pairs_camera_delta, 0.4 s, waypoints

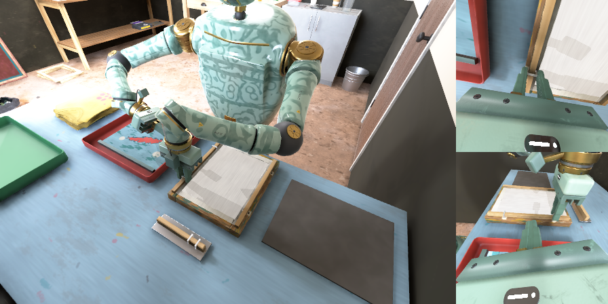R -183 -51 702, 80 59 -10, -39 38 -83, 0. L -132 73 649, -3 73 68, 87 36 -35, 20. Base. Camera 1349, 3 -73 -68

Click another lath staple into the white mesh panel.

R: position x=+0 y=+0 z=+0 | L: position x=-1 y=+3 z=+3 grip=-20 | base forward=+0 left=+0 turn_left=+0.0
